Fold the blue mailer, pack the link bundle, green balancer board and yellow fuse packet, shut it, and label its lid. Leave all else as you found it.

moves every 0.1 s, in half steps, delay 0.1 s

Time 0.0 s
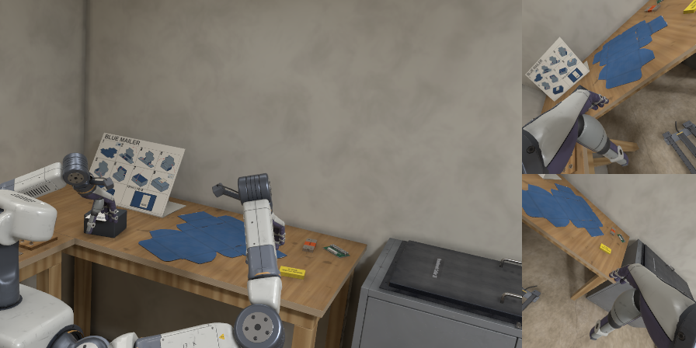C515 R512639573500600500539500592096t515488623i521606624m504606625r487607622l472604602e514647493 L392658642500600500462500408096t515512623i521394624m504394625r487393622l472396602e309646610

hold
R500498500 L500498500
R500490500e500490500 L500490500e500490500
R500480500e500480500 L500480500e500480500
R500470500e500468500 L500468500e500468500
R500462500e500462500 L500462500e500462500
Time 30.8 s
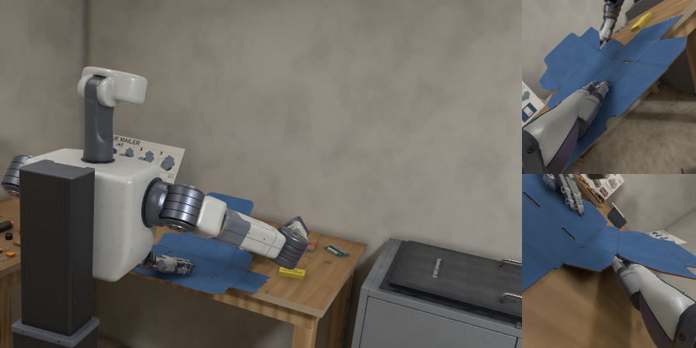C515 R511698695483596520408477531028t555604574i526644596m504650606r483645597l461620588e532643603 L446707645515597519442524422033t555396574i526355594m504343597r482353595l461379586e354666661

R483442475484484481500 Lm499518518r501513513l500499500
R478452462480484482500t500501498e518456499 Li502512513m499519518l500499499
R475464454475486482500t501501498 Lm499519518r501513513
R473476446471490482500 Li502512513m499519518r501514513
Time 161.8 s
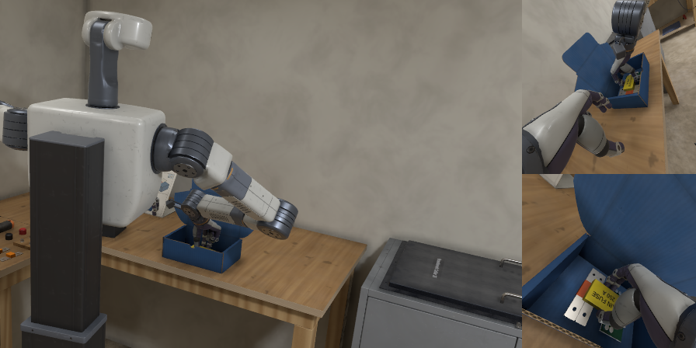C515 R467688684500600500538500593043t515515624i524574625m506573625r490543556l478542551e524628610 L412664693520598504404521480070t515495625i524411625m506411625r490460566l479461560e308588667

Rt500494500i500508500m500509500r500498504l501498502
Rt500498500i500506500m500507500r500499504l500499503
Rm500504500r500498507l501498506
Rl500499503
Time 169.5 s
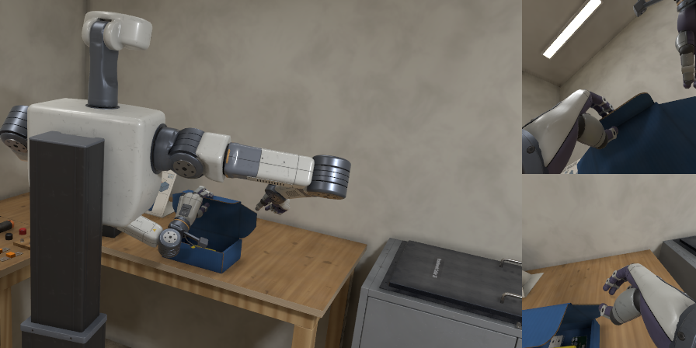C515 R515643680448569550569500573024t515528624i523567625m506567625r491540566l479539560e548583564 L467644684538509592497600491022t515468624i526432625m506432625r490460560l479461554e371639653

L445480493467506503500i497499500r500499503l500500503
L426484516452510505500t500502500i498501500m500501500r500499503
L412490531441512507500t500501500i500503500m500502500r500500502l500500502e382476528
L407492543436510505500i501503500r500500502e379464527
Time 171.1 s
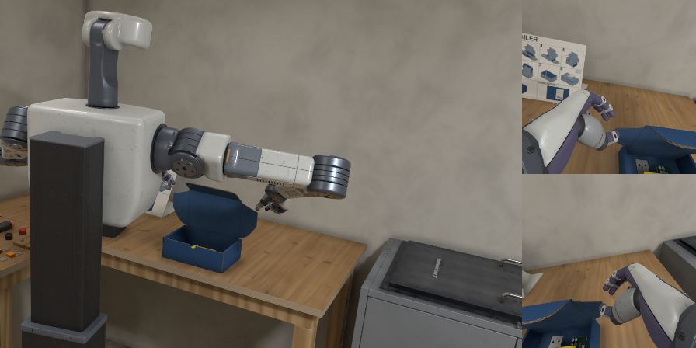C515 R515643680448569550569500573024t515528624i523567625m506567625r491540566l479539560e548583564 L431643715572569498497500400024t515473624i524434625m507434625r490459566l479461559e316612664

hold
hold
hold
hold
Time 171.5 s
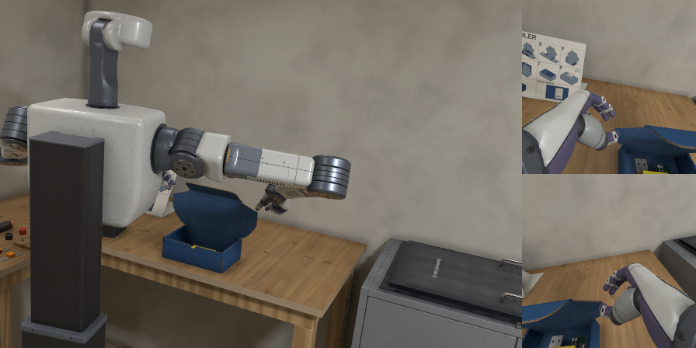C515 R515643680448569550569500573024t515528624i523567625m506567625r491540566l479539560e548583564 L431643714572569497496500400024t515473624i524434625m507434625r490459566l479461559e316612664

L497500499
L497500499
hold
hold
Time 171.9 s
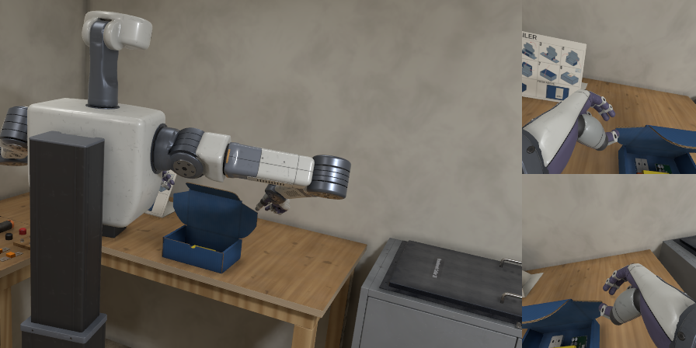C515 R515643680448569550569500573024t515528624i523567625m506567625r491540566l479539560e548583564 L430643714572569498496500400024t515473624i524434625m507434625r490459566l479461559e316612664

R491512508 L511512498i500499500
R480524514t500506499i500498499m500498499r499500499l500500499 L523526496500498500500t500494499i499502500m499502500
R474532520t500502500i500498500m500498500r499500500 L531534493t500498500i500502500
R476534519t501507498i500497499m500497499r500500499 L533532492t501493498i499503499m500503499r500500499l500500499
R476534519t501514496i499493499m500493498r500500497l501500497 L531530493t500502500i500499500m500499500r500501500l501500500
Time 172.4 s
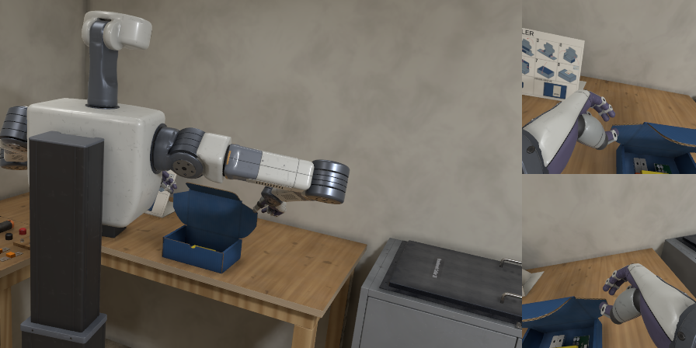C515 R512648682448569550569500573019t515531624i523565625m506565625r490540566l478539559e548589568 L435648714572569498497500400020t515470624i524435625m506435625r490459566l479461559e321616664

R477530516t500499500i500501500m500500501r500500501l501500500 L528530493t500495499i500502500m500502499r500500499l500500499
R484518512t500503500i500499500m500499500r500500499l500500499 L519520496t500500501m500503501r500500501l500500501
Rt499495503i501499501m500498502r500500502l500500502 L508510498t500499501i500503501
Rt500499502i501498501 L502500499500498500500t500499501i500503501m500503501
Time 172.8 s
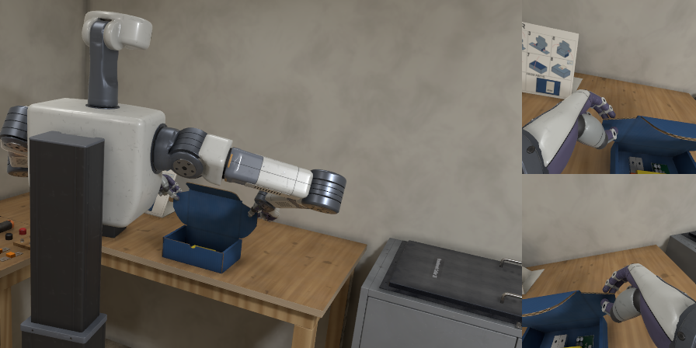C515 R508653685448569550569500573011t515536623i523563624m506562624r490540565l479539558e548595571 L439653712572569498497500400015t515467624i523437625m506438625r490460566l478461559e324620664

Rt500500502i500498501m500496501 Lt500497500i500504500m500505500
Rt500504500i500496500m500495500 Lt500496500i500507500m500505500
Rt500505500i500495500m500494500 Lt500496500i500506500m500506500
Rt500505500i500495500m500494500 Lt500496501i500506500m500503500
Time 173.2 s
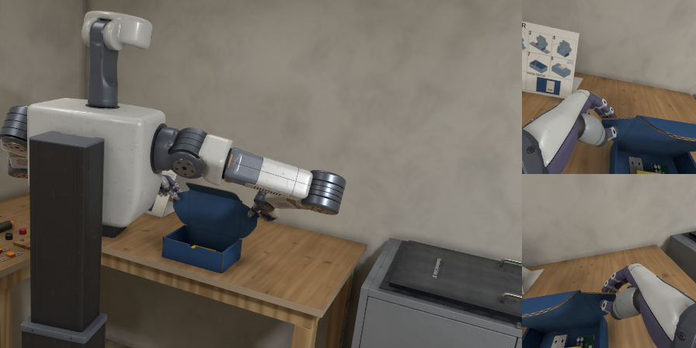C515 R508653685448569550569500573006t515537625i524559625m506557626r490540566l479539560e548595571 L440653712572569499498500400007t515464624i524443626m506442626r490460566l478461560e325620664

Rt500499500i500495500m500499499 Lt500496500i500506499m500500499
Rt500500499i500495500 Lt500496498i500503498m500504498
Rt500508498i499498499m500495498 Lt501488495i499506497m499509496r500500497l501499498
Rt501517495i498495498m499491497r500500498l500500498 Lt502480491i497509496m499513494l501500497
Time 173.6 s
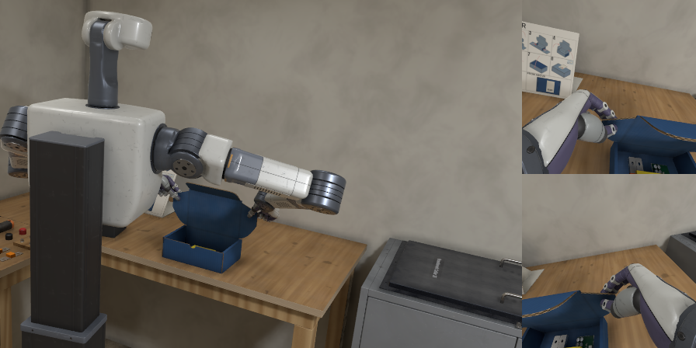C515 R508653685448569550569500573004t515536625i524553626m506556626r490540566l479539560e548595571 L440653712572569499498500400002t515462625i524448625m506443626r490460566l478461560e325620664

Rt503525491i498492496m499487495r500500497l501500497 Lt503478490i497510496m499512494r500500497l501500497
Rt503525489i498491495m498485492r500500497 Lr500500497l501500497
R500500500500502500500r500500497l501501497 L498500501500498500500t503479491r500500497
R500502496505514504500i498491496m500485492r500500497 L498502497501484495500r500500497l500500498
